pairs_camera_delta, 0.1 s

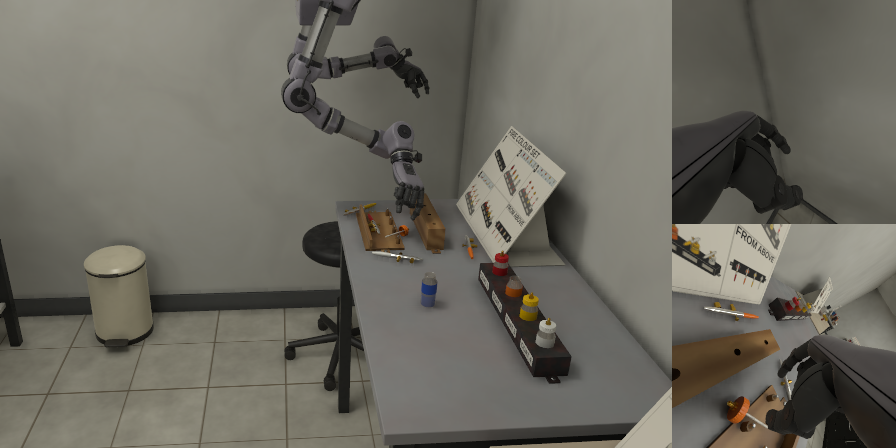R 197 -34 1858, -24 95 21, 46 30 -83, 28, tips 15 17 124, 23 76 126, 5 43 74, -11 40 66, -27 37 59. L 319 -491 2457, 38 92 13, -56 34 -75, 28, tips 15 -17 125, 23 -76 126, 5 -43 74, -11 -40 66, -27 -38 59. Base. Camera 826, 1 -91 -42

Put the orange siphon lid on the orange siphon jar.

R: position x=+5 y=+6 z=+25 rotation rx=+3.1 ry=+3.5 rz=-1.6 grip=-1 thumb thumb_x=+0 thumb_y=+0 thumb_z=+0 index index_x=+0 index_y=+0 index_z=+0 middle middle_x=+0 middle_y=+0 middle_z=+0 ring ring_x=+0 ring_y=+0 ring_z=-1 little little_x=+0 little_y=+0 little_z=+0 | L: position x=+0 y=+0 z=+0 grip=-1 thumb thumb_x=+0 thumb_y=+0 thumb_z=+0 index index_x=+0 index_y=+0 index_z=+0 middle middle_x=+0 middle_y=+0 middle_z=-1 ring ring_x=+0 ring_y=+0 ring_z=+0 little little_x=+0 little_y=+0 little_z=+0 | base forward=+0 left=+0 turn_left=+0.0
